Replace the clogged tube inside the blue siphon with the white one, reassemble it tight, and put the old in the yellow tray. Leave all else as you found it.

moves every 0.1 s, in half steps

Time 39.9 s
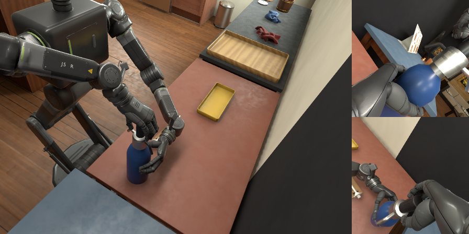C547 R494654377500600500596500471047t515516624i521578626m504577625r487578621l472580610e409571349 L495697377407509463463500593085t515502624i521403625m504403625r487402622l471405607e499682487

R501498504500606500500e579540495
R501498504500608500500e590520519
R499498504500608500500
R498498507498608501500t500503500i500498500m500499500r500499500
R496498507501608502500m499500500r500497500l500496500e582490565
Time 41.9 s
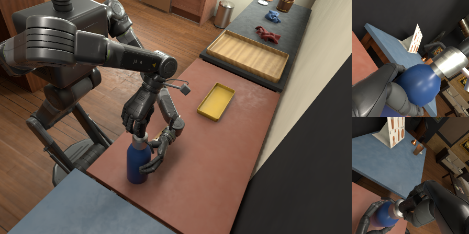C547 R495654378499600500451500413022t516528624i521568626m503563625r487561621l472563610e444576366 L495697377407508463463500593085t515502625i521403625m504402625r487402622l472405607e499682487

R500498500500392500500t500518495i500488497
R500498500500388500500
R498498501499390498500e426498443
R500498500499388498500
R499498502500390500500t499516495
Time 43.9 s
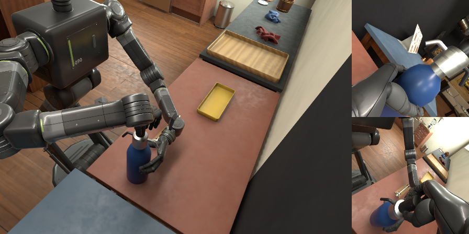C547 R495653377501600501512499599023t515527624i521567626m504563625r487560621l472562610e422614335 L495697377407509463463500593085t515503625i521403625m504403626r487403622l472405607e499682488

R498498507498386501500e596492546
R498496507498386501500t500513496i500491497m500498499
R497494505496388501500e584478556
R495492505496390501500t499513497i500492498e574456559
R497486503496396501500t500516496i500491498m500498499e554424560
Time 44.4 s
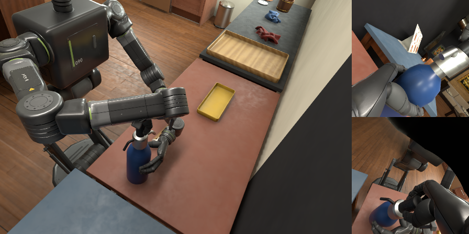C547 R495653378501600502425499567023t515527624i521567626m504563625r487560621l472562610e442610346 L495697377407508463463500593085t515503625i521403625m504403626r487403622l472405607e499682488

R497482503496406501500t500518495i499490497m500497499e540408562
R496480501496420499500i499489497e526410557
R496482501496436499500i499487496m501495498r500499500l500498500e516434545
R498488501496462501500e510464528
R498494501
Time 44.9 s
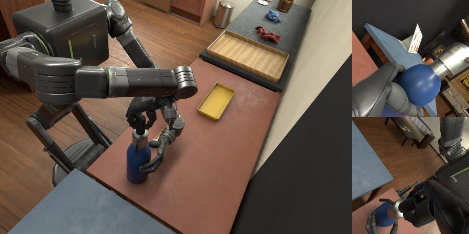C547 R495650378500600501401500510022t514528624i521567626m504564625r487559621l472561610e448593358 L495697377407509463463500593085t515503625i521403625m504403626r487403622l472405607e499682488

hold
R498496501
hold
hold
R499488502
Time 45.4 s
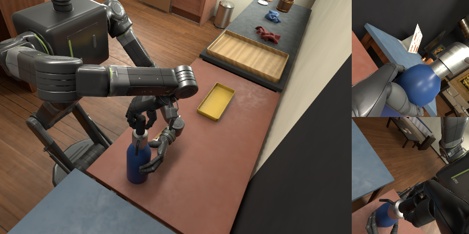C547 R495650378499600500400499510022t514528624i521567626m504564625r487559621l472560610e449592358 L495697377407509463463500593085t515503625i521403625m504403626r487403622l472405607e499682488

R499478502e498482509 Lt500466499i500517502m500510500r501504500
R499468502t503516496i499488497m500495499e496470516 Lt500489501i500506501m500503500r500501500l500501500
R499462502e496460522 Lt500501500i500499500m500499500r500499500l500499500
R496458499500502500500e494460522 Lt500501500i500499500r500499500
R492458492500506500500t501515496e486458518 Lt500501500i500498500m500498500r500498500
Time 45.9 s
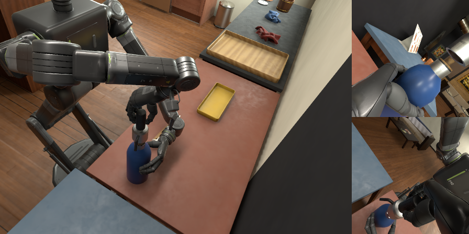C547 R495643378500600500401500510022t515528624i521567626m504563625r487559621l472560610e447585362 L495697377407508463463500593090t515506624i521401625m504401625r487401622l472404607e499682488

R478472467500522500500t501514496i500489497m500497498e473476491 Lt500501500i500498500m500497500r500497500l500498499
R465486441500536500500t501512497i500490498m500497499e457500458 L503498503t500504500i500495500m500494500r500494500l500494497
R455496417500548500500t501511497i499491498 L524498510t500506499i500494499m500494500r500494500l500492496
R449498406500554500500 L547496520
R447498405500558500500t500510498 L571494531i500499500r500498500
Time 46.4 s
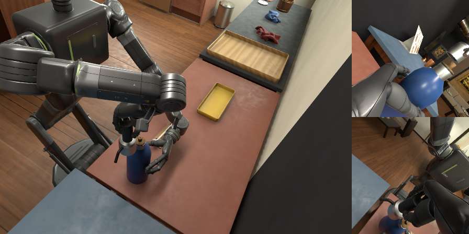C547 R485640359500600501411500545023t515528624i521568626m504564626r487559621l472560610e436584352 L501697380407508463463500593096t515512623i521393624m504394626r487394622l472396602e501681488

R448496407500556500500i500491498m500497499 L576484535501500496500
R449494410498556501500t500510498 L562448529505500488500e545460521
R449496410498556501500t501509498i500492498m500498499 L539410521509500479500e558448538
R449496412498554501500i499493498 L515382510511500472500e562438543
R450496416500552500500t501508498 L499380504511500470500e557430534
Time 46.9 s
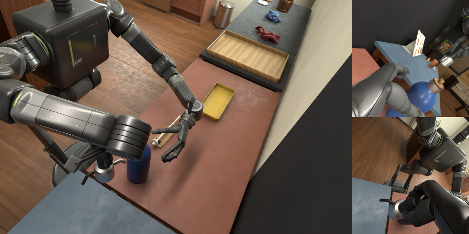C547 R474640338500600500439500579023t515527625i521567626m503563625r487559621l472560610e419589341 L513682385409522464463499593096t515512623i521394624m504394626r487393622l472396602e512670494

R461496434500542500500t501507498e463524477 L494400502508500475500
R473496454498530501500t501508498 L496428501506500484500
R486498479498514501500t501510498 L499464502504500493500
R496494495t501513497i500492498 L499484504
R501494504i500491498
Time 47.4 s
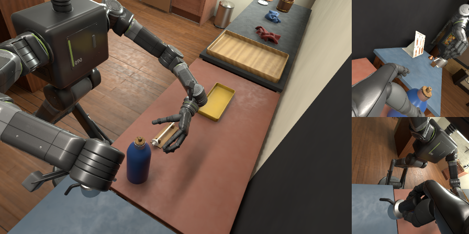C547 R468640327500600500459500591023t515527625i521567626m503563625r487559621l472560610e413592337 L512667384413536465463499593096t515512623i521394624m504394626r487393622l472396602e519660497

hold
hold
hold
Rt501511497
Rt501510498i499492498 L499498502
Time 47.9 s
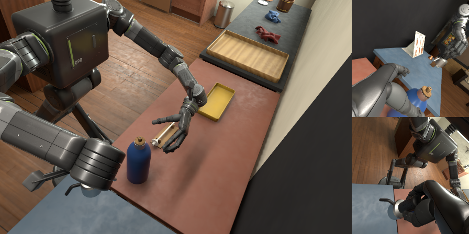C547 R467640327500600500458500591023t515527624i522567626m503563625r487559621l472560610e413592337 L512667384413535465463499593096t515512623i521394624m504394626r487393622l472396602e519660497

hold
L499496502
Rt501509498
hold
hold
Rt500509498 Lm500501500
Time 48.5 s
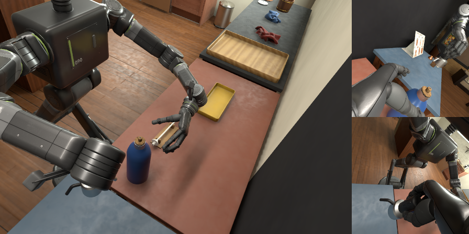C547 R468640327500600500458500591023t515527625i521567626m503563625r487559621l472560610e413592337 L512667384413535465463499593096t515512623i521394624m504394626r487393622l472396602e519660497

Li498500500m500515500r500507501l500501501
Li496500500m501545486r500539496l502520507
Li495501500m502556462r502563470l506552498
Lm502540455r503552449l507562471
Li498500500m502516469r502524455l504539454
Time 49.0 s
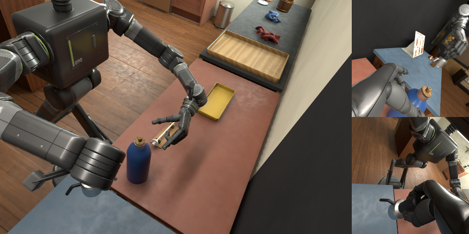C547 R468640327500600500458500591023t515527625i521567626m503563625r487559621l472560610e413592337 L512667384413535465463499593073t515512623i516395624m506454584r490459582l478458588e519660497

Lr501504477
Lm500502493l501500486
Lm500501495r500500495l501500494
L492498500t500490501i500505501
L481498497499502498500t500484502i500511502
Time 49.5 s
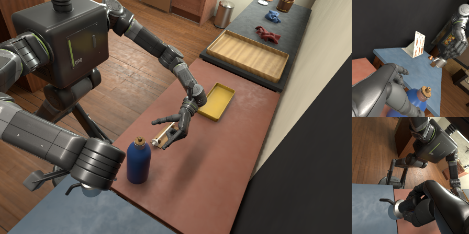C547 R468640327500600500458500591023t515527625i521567626m503563625r487559621l472560610e413592337 L512667384413535465463500593068t515510624i515396624m506457574r490460567l479461561e519660497

L469498494t500485501i500511501l500500499
L464498491t500488500i500512500
Rm501499500 L466498491t500489500i500511500
L469498492t500487500i500512500
Rt501508498 L471498491t500488500i500512500
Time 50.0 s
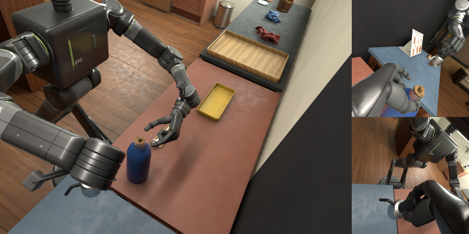C547 R468640327500600500458500591023t515527625i521567626m504564626r487559621l472560610e413592337 L503667381413536466464500593033t515485625i515418625m506457574r490460566l479461560e518661496

Ri500493498m500498499 L469498492t500490500i500512500
L469496492t500502500i500501500
L469496492t500496499i500506499m500500499r500499499l500500499
Rt501510498i499492498 L476496494t500498500i500505500m500499500r500499500
Rt502512498 L485498498t500496500i500504500
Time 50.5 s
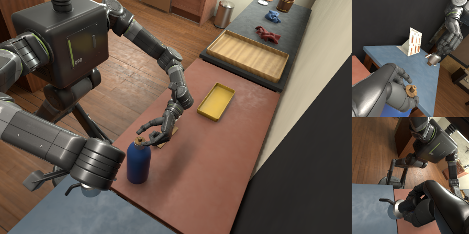C547 R468640327500600500458500591023t515527625i521567626m504563625r487559621l472560610e413592337 L496667379413536466464500593021t515478624i515429625m506456574r490460566l478461559e518661495

Rt502512497i499491498m500498499 L492498500t500496500i500503500m500500501
Lt500495500i500504500
Rt501510498i500492498 Lt500498500i500503500
Lt500493499i500507499m500500498r500500498l500500499
Rt500509498 Lt499496500i499503500m499500500r500501500l501500500
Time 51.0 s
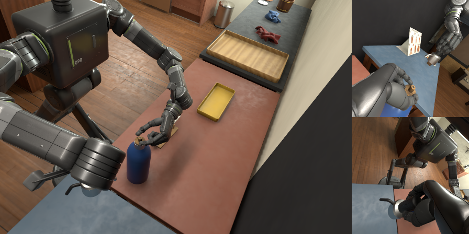C547 R468640327500600500458500591023t515527625i522567626m504564625r487559621l472560610e413592337 L496667378413536466464500593012t516472624i515434625m506457573r490459565l478461559e518661495

Ri499492498m500498500 Lt500496500i500504500m500500501
Rt501508498 Lt500497500i500503500m500500501r500500501l500500501
Lt500496500i500504500
Rt501507498i499493498 Lt500496500i500504500
Rm501499499 Lt499496500i500504500
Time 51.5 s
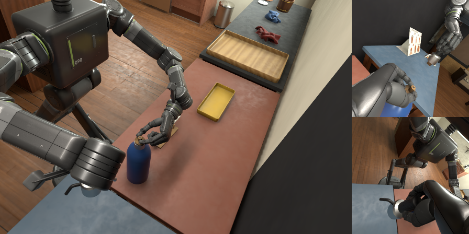C547 R468640327500600500458500591023t515527625i521567626m504563626r487559621l472560610e413592337 L496667378413536466464500593005t515467624i515438625m506457574r490460566l478461560e518661495

Lt500496500i501505500
Rt501510498 Lt500499499i500502499
Rt501513497i500491498m500498500 Lt501494498i501507498m500500498r500500499l501500499
Rt501515496i500490497m500497499 Lt501488496i502511496m500500497r500500497l501500497
Lt501486496i502512496m500500497
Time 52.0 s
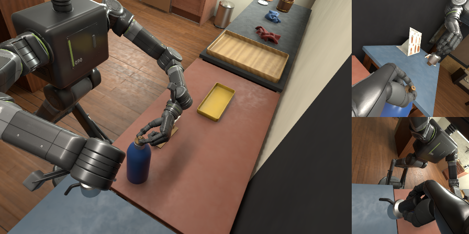C547 R468640327500600500458500591023t515527624i521567626m504563625r487559621l472560610e413592337 L496667378413536466463500593001t515465624i516441625m506456572r490460564l479461558e518661495

Rt501513497 Li502512496m500500497r500500497l501500497
Li502513496m500500497r500500497l501499497
Lm500500497
Li502513495m500500497r500500497l500500498
Lt502487495m500500497l500500498
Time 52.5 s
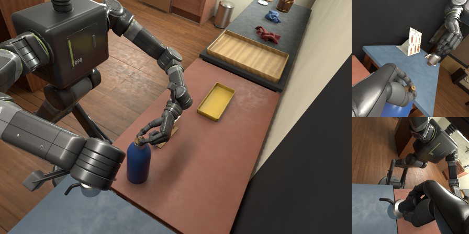C547 R468640327500600500458500591023t515527625i521567626m504563625r487559621l472560610e413592337 L496667378413536466463500593001t515465624i516441625m506456568r490460560l479460554e518661495

Lm500500497r500499497l500500498
hold
Lt502487496m500500497r500499498l500499499
hold
hold
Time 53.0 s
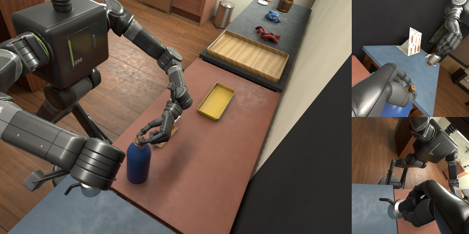C547 R468640327500600500458500591023t515527625i521567626m504563625r487559621l472560610e413592337 L496667378413536466463500593001t515465624i516442625m507456564r490459557l479459552e518661495

Lm500499499r499499499l500499499
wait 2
L499486504r500498499
L499474504
L499466504
L499460502
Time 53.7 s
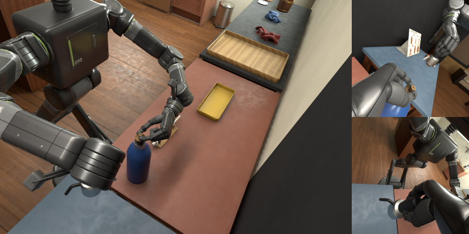C547 R468640327500600500458500591023t515527625i521567626m504563625r487559621l472560610e413592337 L496663378413536466463500593002t515465624i516442625m507455563r490457556l478458551e519660495

L499436502e518462497
L499412502e524446496
L499388504e525434493
L499376504e522430488
L499368504e519426485
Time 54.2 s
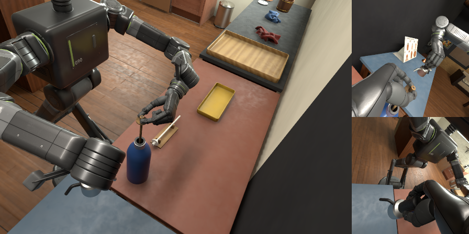C547 R468640327500600500458500591023t515527625i521567626m504563625r487559621l472560610e413592337 L496638378413536466463500593002t515465624i516442625m507455563r490457556l478458551e524646494

L499368502e515422479
L499368502e511420480
L502376508501500498500
L521412532508496490500
L543456559516490481500
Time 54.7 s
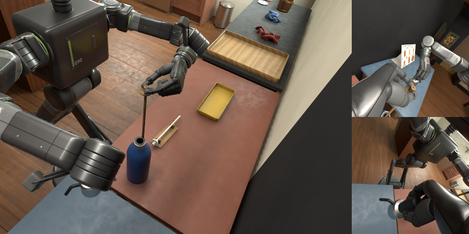C547 R467640327500600500458500591023t515527625i521567626m504563625r487559621l472560610e413592337 L497611380415539466463499593002t516465624i516442625m507455563r490457556l478458551e527627491

L564506582522486473500
L571536595526484468500
Rt502513497i499491498 L574554596528484467500e505470586
L573556594528484467500
L573556592528484467500
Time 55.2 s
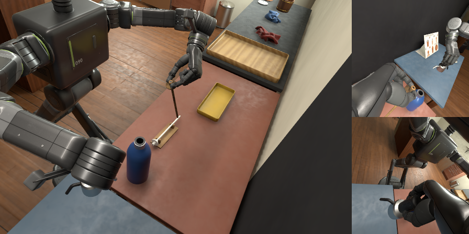C547 R468640327500600500458500591023t516528625i521567626m504563625r487559621l472560610e413593337 L516621402433567467449491585002t516465624i516442625m507455563r490457556l478458551e529618512

L571554593530484467500
Rt501512497 L571556593530484467500
Rt501511497m500498499 L571560593528484467500e488488563
L570562591526486468500e487492559
Rm500498500 L570564589525486470500
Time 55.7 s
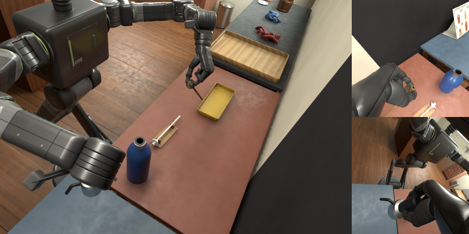C547 R468640327500600500458500591023t516528625i521567626m504563625r487559621l472560610e413592337 L535637425459589479434488574002t516465624i516442625m507455563r490457556l478458551e527615528

L567572585526488472500
L566578583524488473500
L566580582520488476500
Rt501510498i500491498 L563582578519488478500
Rt500509498i500492498m500498499 L561588579518490481500e484520540
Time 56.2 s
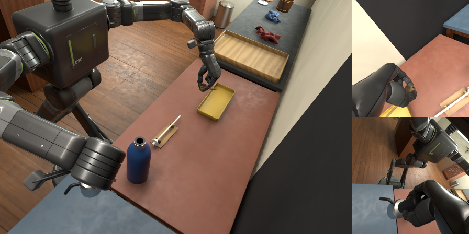C547 R468640327500600500458500591023t516527625i521567626m504564626r487559621l472560610e413592337 L555660448483598495423490563002t516465624i516442625m507455563r490457556l478458551e523620541

L560590577518492481500
Rt500509498 L560588575516492481500
Rt501508498 L560590575516490481500
L560592575514490482500
L559590573514492482500
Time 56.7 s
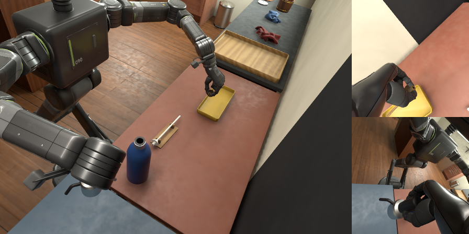C547 R468640327500600500458500591023t515527625i522567626m504563626r487559621l472560610e413592337 L572683467499600508417494556002t516465624i516442625m507455563r490457556l478458551e519627548

Rt501510498 L557590573516492481500
Ri499492498 L554584568514492482500e495520505
Rt501511497 L542568555512492484500
L531546539508494490500
Rt501510498 L516524521505498495500
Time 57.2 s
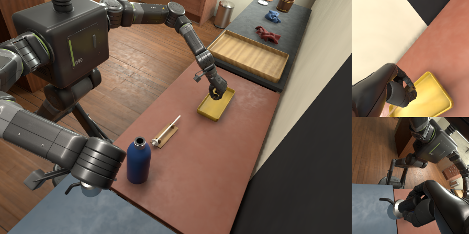C547 R468640327500600500458500591023t515527624i521567626m504563626r487559621l472560610e413593337 L584701482509598518414499551002t516465624i516442625m507455563r490457556l478458551e518632550

hold
Rt501511497i499491497
Rt501511497i500491498
L498496501499500498500
Rt501512497
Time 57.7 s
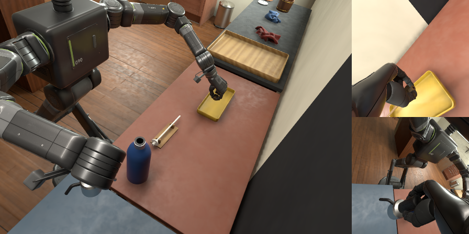C547 R468640327500600500458500591023t515527624i522567626m504563626r487559621l472560610e413592337 L584701482511598518414500551002t516465624i516442625m507455563r490457556l478458551e518632550

Rm500497499 L496498501
Rt501511497
L498498501
hold
Rt501510498m501498499
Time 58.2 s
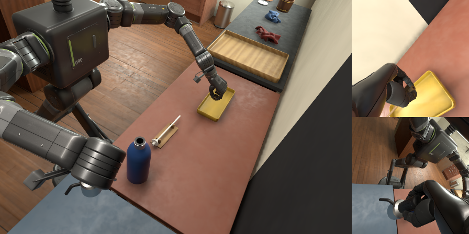C547 R468640327500600500458500591023t515527624i522567626m503563625r487559621l472560610e413593337 L584701482511598518414500551002t516465624i516442625m507455563r490457556l478458551e517632550

L498506501
L498528501500498500500
Ri499492498 L500552500500496500500
L500564500
L499564502
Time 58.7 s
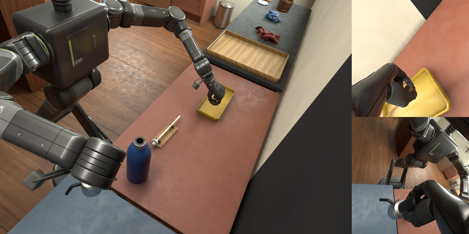C547 R468640327500600500458500591023t515527625i522567626m504563625r487559621l472560610e413593337 L584712482510598519413499550002t516465624i516442625m507455563r490457556l478458551e518636548

L499554502
L499544502
Rt501509498 L498532501
L498524501
L498520501
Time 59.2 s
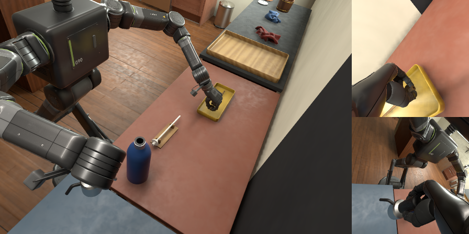C547 R468640327500600500458500591023t515527625i521567626m504563625r487559621l472560610e413592337 L584722482510598519413500550002t516465624i516442625m507455563r490457556l478458551e518641545

L498518501t502492498i501507498
L498510501500498500500t500499500i500501500
Lt500501500i500499500
L498498501500498500500t500501500i500499500
L498498501t500502500i500498500
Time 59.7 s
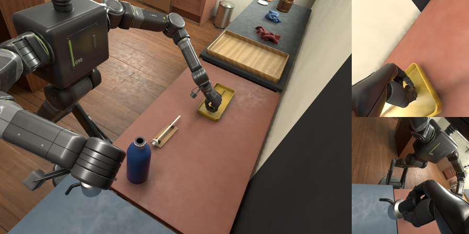C547 R468640327500600500458500591023t515527625i521567626m504563625r487559621l472560610e413593337 L584724482510598519413499548005t515467624i516440625m507455563r490457556l478458551e518643544

Lt500502500i500498500
Lt500507500i499493500m500501503r500502502l500501502
Lt500508500i499492500m500500504r500501503l500501503
Lt500507500m500502505r500502507l501503504
Li500496500m500501506r500500505l501501505
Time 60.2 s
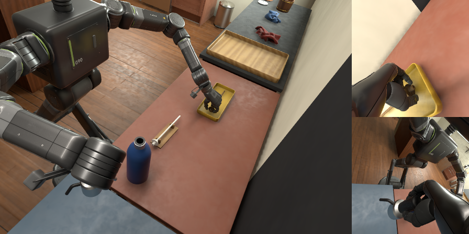C547 R468640327500600500458500591023t515527625i521567626m504563625r487559621l472560610e413593337 L584724482510598519412499548016t515475624i515431625m507456567r490458560l478460554e519643544

Lm500499504r500500502
Lm500499504r500500502l500500503
Lr500500502
Lm499501503l500500502
L498498501r500500502
Le505492495
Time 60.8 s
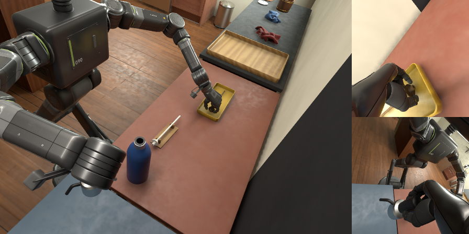C547 R468640327500600500458500591023t515527625i521567626m504563625r487559621l472560610e413593337 L584724482510598519412499548019t515477624i515429625m506457574r490458565l478461559e519643544

Lr500501501
hold
L498498501r500501501
hold
L498496501
L498476501
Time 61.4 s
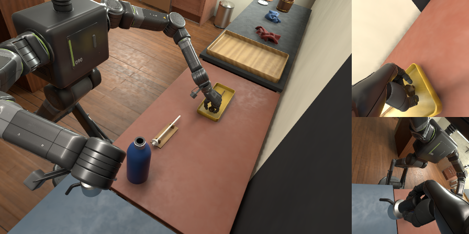C547 R468640327500600500458500591023t515527625i521567626m504563625r487559621l472560610e413592337 L584724481510598519412499548019t515477624i515429625m506457574r490460566l478461559e519642544

L498448501
L495424497
L490414492
L468422474502500499500
L443440451504502499500
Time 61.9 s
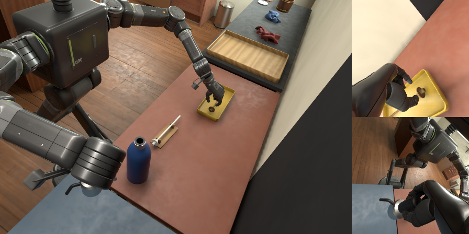C547 R468640327500600500458500591023t515527625i521567626m504563625r487559621l472560610e413592337 L582708479510598519412500548019t515477624i515429625m506457574r490460566l478461559e518635548

L420466428
L409482417503502497500e519502462
L402494413505502496500e523508448
L402494413505504496500e524512437
L402498413506504498500e525518423
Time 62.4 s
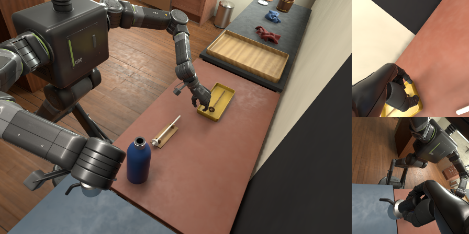C547 R468640327500600500458500591023t515527625i521567626m504563625r487559621l472560610e413592337 L559703459513597522414500550019t515477624i515429625m506457574r490460566l478461559e523637538

L402496415506504498500
L402496415
L402496415504502499500
L404496414505502496500e509518390
L404496414505504496500e501516382
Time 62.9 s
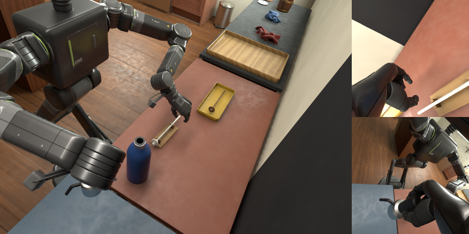C547 R468640327500600500458500591023t515527625i521567626m504563625r487559621l472560610e413592337 L535702437516595526415500552019t515477624i515429625m506457574r490460566l478461559e527642514

L404494414505504496500e492516380
L403496417e481520379
L408502421504502499500
L419512431504502499500
L446526455
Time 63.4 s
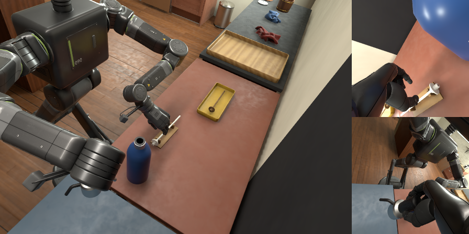C547 R467640327500600500458500591023t515527625i521567626m504563625r487559621l472560610e413592337 L512703416518594529416499554019t515477624i515429625m506457574r490460566l478461559e521647485

L474538480500502500500
L494532500
L501514504
hold
hold
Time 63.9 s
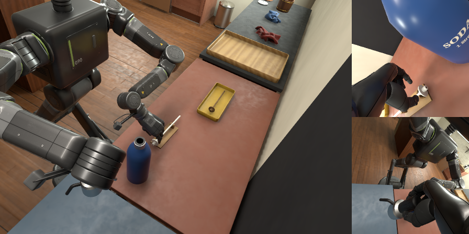C547 R468640327500600500458500591023t515527625i521567626m504563625r487559621l472560610e413592337 L509709414519594529417499555019t515477624i515429625m506457574r490460566l478461559e519651482

hold
hold
L499498502
hold
L499504502
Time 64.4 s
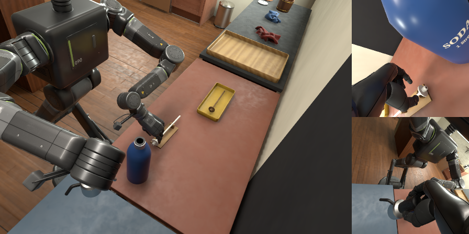C547 R468640327500600500458500591023t515527625i521567626m504563625r487559621l472560610e413592337 L509709414519594529417499555019t515477624i515429625m506457574r490460566l478461559e519651482

L498516501
L498526501498500499500
L498530501e495510497
L498528501
L500526500
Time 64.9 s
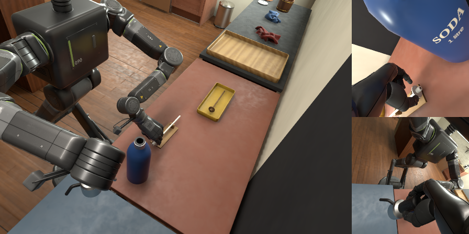C547 R468640327500600500458500591023t515527625i521567626m504563625r487559621l472560610e413592337 L509716413519594528417500555019t515477624i515429625m506457574r490460566l478461559e518654481

L499524502
L499524502
L499520502t500497500i500504500
L499512502t500496499i500504499r500500499
L499504502t500499500i500501500r500500499
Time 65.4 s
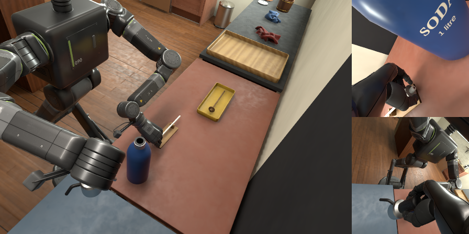C547 R468640327500600500458500591023t515527625i521567626m504563625r487559621l472560610e413592337 L509721413519594528417500555014t515474624i516432625m506457574r490460566l478461559e516657481

Lt500498500i500502500
Lt500494499i500506499m500500498r500500499l501500499
Lt500498500i500503500m500499500r500500501l501500500
L501500502t500497500i500503500r500500501
Lt500498501i500502501
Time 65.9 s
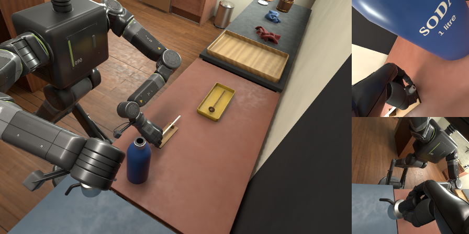C547 R468640327500600500458500591023t515527625i521567626m504563625r487559621l472560610e413592337 L509721413519594528417500555010t515471624i516435625m506456573r490460566l479461559e516657481

Li500504500m500500501
Lt500496500i500504500
Lt499495500i500505500
Lt499495500i500505500
Rt501510498m500499500 Lt500499500i500502500
